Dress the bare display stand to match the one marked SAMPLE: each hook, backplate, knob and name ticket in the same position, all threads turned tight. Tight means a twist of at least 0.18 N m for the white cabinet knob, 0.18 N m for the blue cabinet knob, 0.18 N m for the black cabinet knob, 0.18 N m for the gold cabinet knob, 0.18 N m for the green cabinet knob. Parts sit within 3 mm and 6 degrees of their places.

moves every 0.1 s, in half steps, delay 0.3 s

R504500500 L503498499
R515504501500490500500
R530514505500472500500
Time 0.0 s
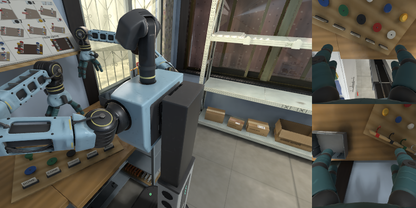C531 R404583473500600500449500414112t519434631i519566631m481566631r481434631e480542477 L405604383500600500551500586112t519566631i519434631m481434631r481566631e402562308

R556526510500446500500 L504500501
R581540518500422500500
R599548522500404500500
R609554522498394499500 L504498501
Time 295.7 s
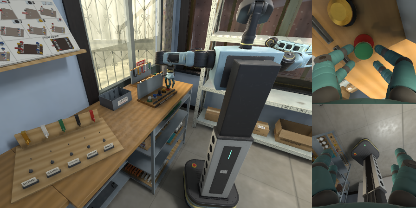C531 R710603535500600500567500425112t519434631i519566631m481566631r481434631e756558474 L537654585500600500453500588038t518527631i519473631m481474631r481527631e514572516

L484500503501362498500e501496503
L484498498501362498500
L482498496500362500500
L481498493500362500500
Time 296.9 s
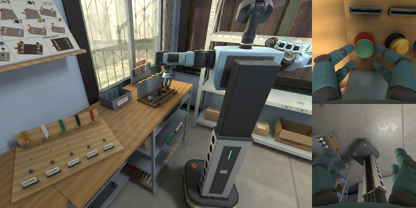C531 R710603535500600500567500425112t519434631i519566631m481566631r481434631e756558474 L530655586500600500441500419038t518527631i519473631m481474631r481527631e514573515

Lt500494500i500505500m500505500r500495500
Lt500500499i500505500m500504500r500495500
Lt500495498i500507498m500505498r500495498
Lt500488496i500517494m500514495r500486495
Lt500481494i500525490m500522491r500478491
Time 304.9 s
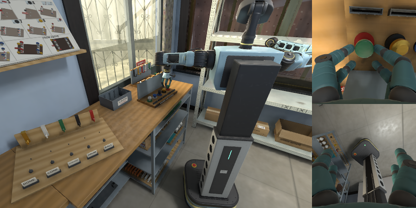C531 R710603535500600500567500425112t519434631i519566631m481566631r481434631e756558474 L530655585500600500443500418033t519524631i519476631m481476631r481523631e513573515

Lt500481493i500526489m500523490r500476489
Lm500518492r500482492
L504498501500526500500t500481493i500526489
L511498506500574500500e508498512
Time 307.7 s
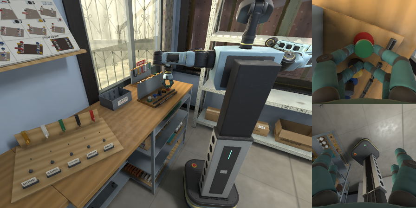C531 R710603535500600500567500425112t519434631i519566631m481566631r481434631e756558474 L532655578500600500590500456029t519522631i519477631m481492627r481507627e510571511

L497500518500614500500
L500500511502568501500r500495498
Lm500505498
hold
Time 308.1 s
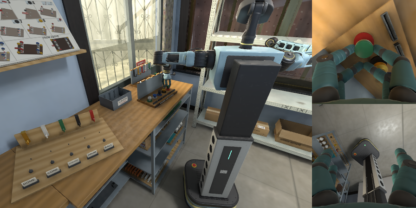C531 R709603535500600500567500425112t519434631i519566631m481566631r481434631e756558474 L529655582500600500522500403028t519522631i519478631m481493626r481506626e511571512

hold
Lt500486496i500520493m500504498r500496498
Lt500493498i500511497m500502499r500498499
L503500499499496502500t500499500i500501500m500500499r500499500
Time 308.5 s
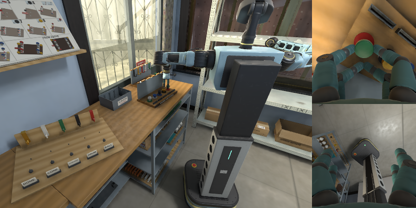C531 R710603535500600500567500425112t519434631i519566631m481566631r481434631e756558474 L529655583500600501493501400028t519522631i519478631m481493626r481505626e512572513

L503500497499492502500t500502500i500498500m500498500r500502500
L506500496500488500500t500504500i500496500m500496500r500504500
L507500494500462500500t500506500i500494500m500489502r500514502
L509498488500420500500i500494500m500486504r500516504
L508498484500384500500t500501500i500499500m500487504r500515504e496494494
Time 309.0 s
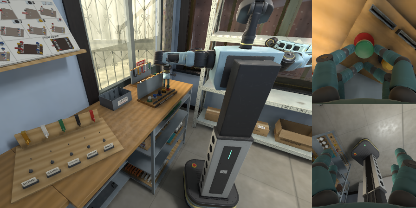C531 R710603535500600500567500425112t519434631i519566631m481566631r481434631e756558474 L529655583500600500495500400032t519524631i519476631m481491626r481507627e512572514

L511498483501366498500t500498500m500491503r500510503e496492494
L510498485501362498500t500498500m500494501r500506501
L514498486501360498500
L514500490500360500500r500502500
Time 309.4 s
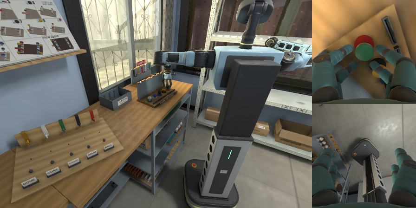C531 R710603535500600500567500425112t519434631i519566631m481566631r481434631e756558474 L531655581500600500545500411041t519529631i519472631m481478630r481522630e512572513

L517500494500360500500
L516500497500362500500
L517498500500362500500
L516498504501360498500
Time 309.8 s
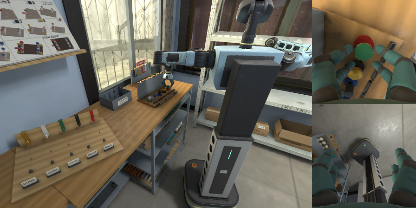C531 R710603535500600500567500425112t519434631i519566631m481566631r481434631e756558474 L533655579500600500597500477038t519527631i519473631m481474631r481526631e511571512

L514498508501360498500e508498514
L511498511500360500500
L508498512500362500500
L506498513500360500500
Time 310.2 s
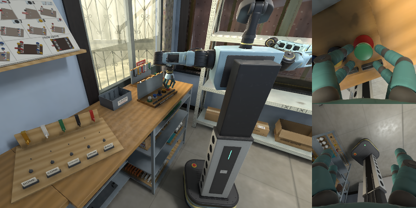C531 R710603535500600500567500425112t519434631i519566631m481566631r481434631e756558474 L536655580500600500580500560038t519527631i519473631m481474631r481526631e512572512

L501500513500360500500
L499500515500360500500
L495500513500362500500
L491498512500362500500e507500509
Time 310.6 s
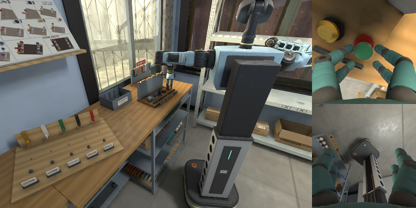C531 R710603535500600500567500425112t519434631i519566631m481566631r481434631e756558474 L537655583500600500506500600038t519527631i519473631m481473631r481526631e513572515

L488498508500362500500e507498511
L485498507502360501500
L485498505502360501500
L483498500501360498500
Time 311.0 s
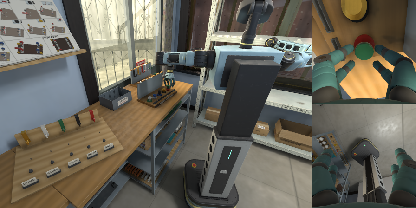C531 R710603535500600500567500425112t519434631i519566631m481566631r481434631e756558474 L536655585500600500427500569038t519527631i519473631m481473631r481526631e514573516

L484498496501362498500
L482498496501362498500
L481500495500362500500
L483500494500386500500
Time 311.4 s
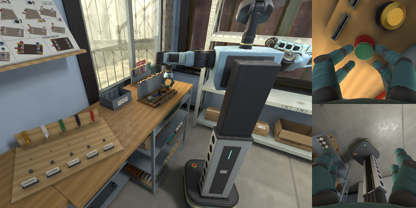C531 R710603535500600500567500425112t519434631i519566631m481566631r481434631e756558474 L533655586500600500401500488038t519527631i519473631m481473631r481526631e515573517

L489498494500432500500
L495498496
hold
hold
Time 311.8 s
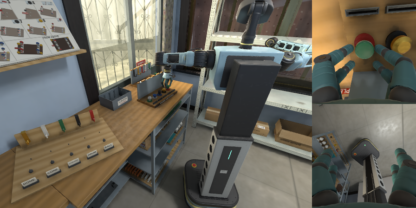C531 R710603535500600500567500425112t519434631i519566631m481566631r481434631e756558474 L530655586500600500438500422038t519527631i519473631m481473631r481526631e514574515

hold
Lt500495500i500505500m500504500r500496500
hold
Lt500495500i500505500m500504500r500496500
Lt500501500i500505500m500504500r500496500
Lt500499499i500501499m500501500r500499500
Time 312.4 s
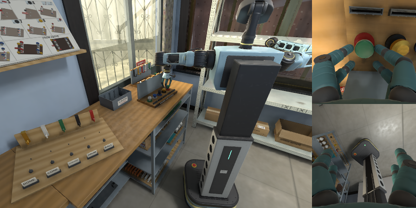C531 R710603535500600500567500425112t519434631i519566631m481566631r481434631e756558474 L530655585500600500443500418036t519526631i519474631m481474631r481526631e513574515

Lt500492498i500511497m500508498r500491498
Lt500485496i500520493m500517494r500482494
Lt500481493i500526489m500524490r500476490
L504498501500526500500m500518492r500482492e504494506
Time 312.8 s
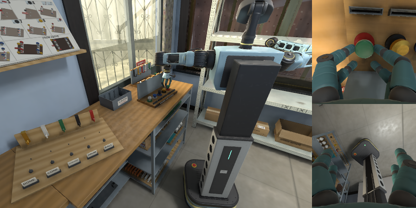C531 R710603535500600500567500425112t519434631i519566631m481566631r481434631e756558474 L530655586500600500442500418032t519525631i519477631m481479631r481521631e513574515

L510498508500574500500t500481493i500528488m500511495
L515498510500614500500t500482494
L520498510500634500500
L524498505502640501500
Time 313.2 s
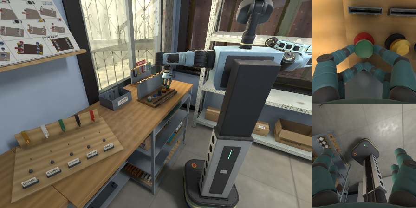C531 R710603535500600500567500425112t519434631i519566631m481566631r481434631e756558474 L530655585500600500439500421028t519522630i519478631m481494625r481506626e514573515

L523498500502642501500i500527489m500508496r500492496
L524498494500642500500
L523498489499640502500t500483495i500526490m500507497r500493497e502494505
L520498486499640502500i500525490m500506497r500494497
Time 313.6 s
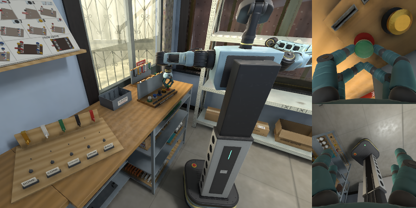C531 R710603535500600500567500425112t519434631i519566631m481566631r481434631e756558474 L533655587500600500401500485027t519522630i519478631m481494626r481506626e515574517

L515498482500640500500t500484495m500506498
L512498479500642500500i500524491m500505498r500495498
L507498477500642500500t499486496i500522492m500504499r500496499
L503498475500642500500t499487496i500521492m500502499r500498499
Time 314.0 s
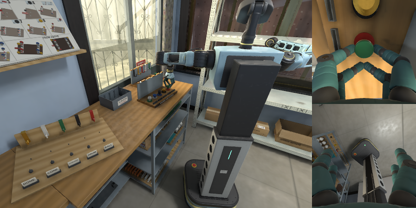C531 R710603535500600500567500425112t519434631i519566631m481566631r481434631e756558474 L537655586500600500426500567028t519522631i519478631m481494626r481506626e515573518

L498498476500640500500t500488496i500520493m500501499r500498499
L493498478500640500500t500489497i500519494m500501500r500499500e490492486
L489498479500640500500i500518494m500499500r500501500e490492486
L483498483500642500500e492492488
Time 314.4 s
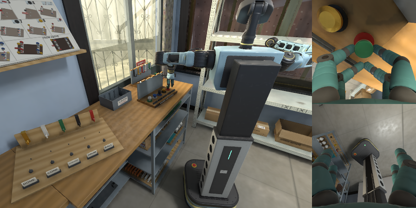C531 R710603535500600500567500425112t519434631i519566631m481566631r481434631e756558474 L538655582500600500505500600028t519522631i519478631m481494626r481506626e513573515

L482500487500642500500t500490497i500517494e492492488
L478500492500642500500m500499500
L478500496502642501500
L478500502502642501500t500489497i500518494m500501500r500499500
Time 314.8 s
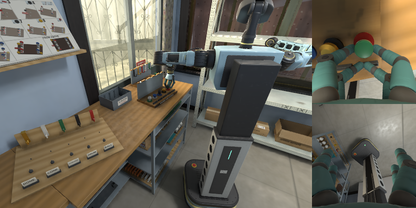C531 R710603535500600500567500425112t519434631i519566631m481566631r481434631e756558474 L537655579500600500580500560028t519522631i519477631m481492627r481507627e511571512

L478498507500640500500i500520493m500503499r500498499
L481498512499640502500t500488496i500521493r500497499
L484498515499640502500i500520493r500498499
L489500519502642501500t500488497i500518494m500501500r500499500
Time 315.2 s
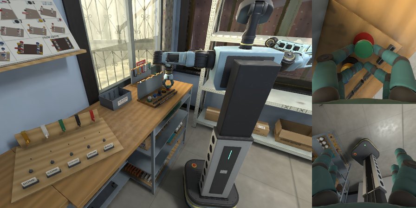C531 R710603535500600500567500425112t519434631i519566631m481566631r481434631e756558474 L533655578500600501597500476028t519522631i519477631m481492627r481507627e510571511

L492500521500642500500
L498498516500616500500t500489497i500517494m500500501r500501500e511498517
L501498509500568500500
Lt500490497i500515495m500499500r500502500
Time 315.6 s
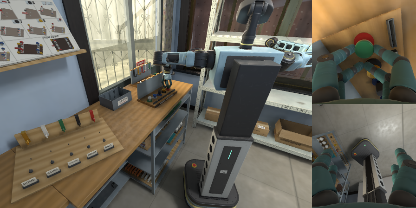C531 R710603535500600500567500425112t519434631i519566631m481566631r481434631e756558474 L529655581500600500543500410028t519522631i519478631m481493627r481507626e511572512

L500498500502506501500m500498500r500502501
L501498498
Li500516495m500499500r500500501
Lt500488496i500517494m500502499r500498499
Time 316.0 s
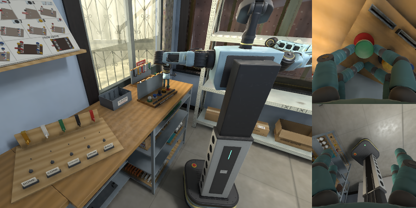C531 R710603535500600500567500425112t519434631i519566631m481566631r481434631e756558474 L529655583500600500493500400028t519522631i519478631m481492627r481508627e512571514

L501500498500498500500t500494499i500509498m500501500r500499500
L501500498500496500500t500501500i500499500m500500501r500501500
L503498497500492500500t500502500i500498500m500497500r500503500
L505500498500488500500t500504500i500496500m500495501r500505501
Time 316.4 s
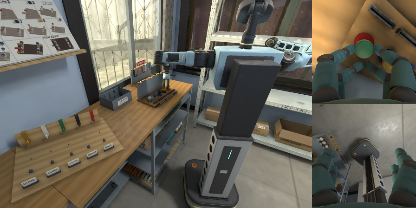C531 R710603535500600500567500425112t519434631i519566631m481566631r481434631e756558474 L529655583500600501492501400028t519522631i519478631m481491627r481508627e512571514

L507500494500464500500t500505500i500494500m500488502r500512502
L509498488500422500500t500505500i500496500m500487503r500513503
L508498484500386500500t500501500i500499500m500488503r500512503
L509498482500368500500m500492502r500508502
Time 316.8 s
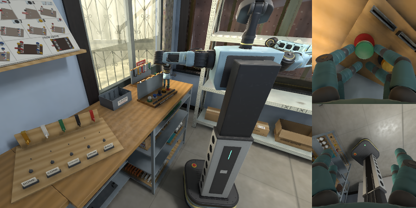C531 R710603535500600500567500425112t519434631i519566631m481566631r481434631e756558474 L530656583500600500499500400035t519526631i519475631m481488628r481512628e512571514

L510498485500362500500t500498500m500495501r500505501
L514500486501362498500m500497500
L514500490501362498500m500498500r500502500e499496497
L515500493500362500500e502496505
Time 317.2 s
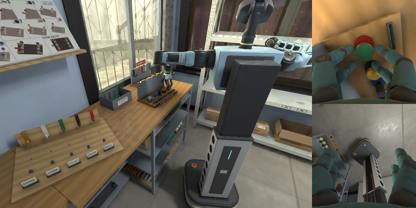C531 R710603535500600500567500425112t519434631i519566631m481566631r481434631e756558474 L531655581500600500562500422039t519528631i519473632m481476631r481524631e511571512

L516498497500362500500
L517498500500362500500
L516498504500362500500
L514498508500362500500
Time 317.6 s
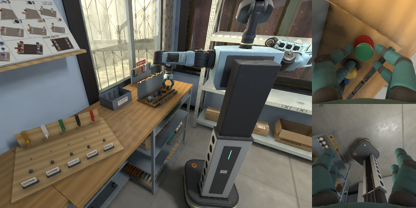C531 R710603535500600500567500425112t519434631i519566631m481566631r481434631e756558474 L534656579500600500600500497038t519527631i519473632m481474631r481527631e511571512

L512500509500362500500
L508498512501362498500
L506498513501362498500e510502514
L503498514500364500500e511496517
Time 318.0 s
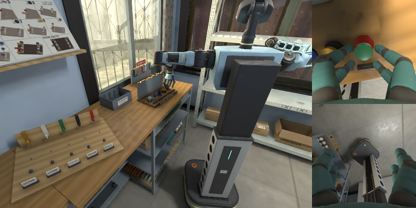C531 R710603535500600500567500425112t519434631i519566631m481566631r481434631e756558474 L536655581500600500567500574038t519527631i519473632m481473631r481527631e512572513

L499498515500364500500
L495498513500362500500
L491498512500362500500
L490500509500362500500
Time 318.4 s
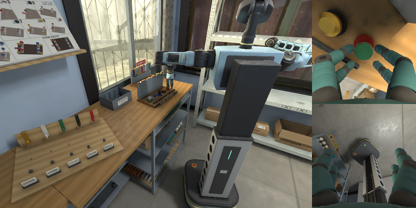C531 R710603535500600500567500425112t519434631i519566631m481566631r481434631e756558474 L537655583500600500488500599038t519527631i519473632m481473631r481527631e513572515

L488500510500362500500
L485500511500362500500
L488498510500388500500
L492498505500434500500
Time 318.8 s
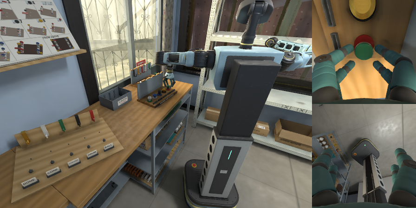C531 R710603535500600500567500425112t519434631i519566631m481566631r481434631e756558474 L536655586500600500417500555038t519527631i519473632m481473631r481527631e515573517

hold
hold
hold
Lt500494499i500506499m500505500r500495500
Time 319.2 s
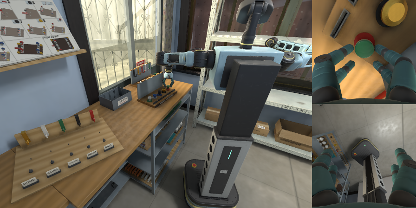C531 R710603535500600500567500425112t519434631i519566631m481566631r481434631e756558474 L534655588500600500400500497038t519527631i519473632m481473631r481527631e515574518

hold
Lt500494500i500506500
Lt500501500i500501500m500505500r500496500
Lt500501500i500499500m500505500r500496500
Li500500499r500496500
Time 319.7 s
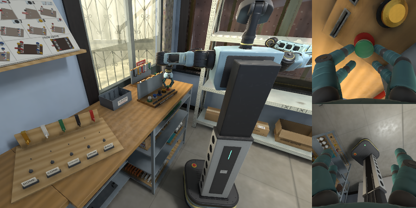C531 R710603535500600500567500425112t519434631i519566631m481566631r481434631e756558474 L534656587500600500400500497032t519524631i519476631m481476631r481524631e515574518

Lm500505500r500496500
Lm500504500r500496500
Lm500504500r500496500
Li500499500m500505500r500496500
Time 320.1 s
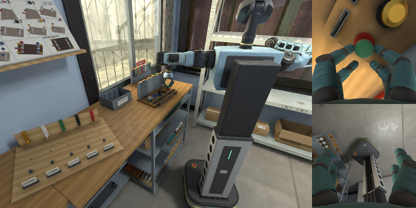C531 R710603535500600500567500425112t519434631i519566631m481566631r481434631e756558474 L534655588500600500400500497033t519525631i519476631m481482631r481519631e515574518

Lr500496500
L501498498m500505500r500496500
Lm500505500r500496500
Lr500496500
